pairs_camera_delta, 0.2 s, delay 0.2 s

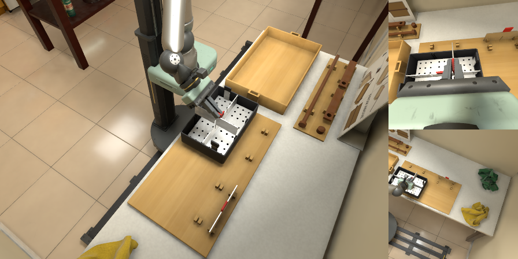R 76 -54 889, 66 70 28, -54 69 -47, 5. Base. Camera 851, 0 -56 -83

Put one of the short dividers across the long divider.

position x=+1 y=+6 z=+6 rotation rx=+0.0 ry=+0.3 rz=+0.4 grip=-5
